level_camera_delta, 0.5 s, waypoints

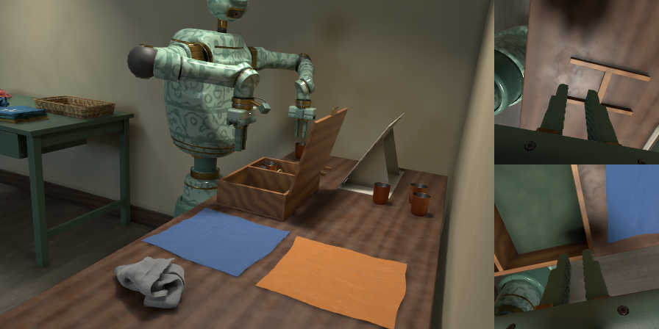R -1 312 1281, 0 100 2, -44 2 -90, 16. L 259 375 1834, 0 100 -1, 90 -1 -43, 22. Base. Camera 516, 2 28 96, 100 -7 0

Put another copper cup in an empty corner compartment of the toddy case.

R500500500500500500500 L550511621502500500503
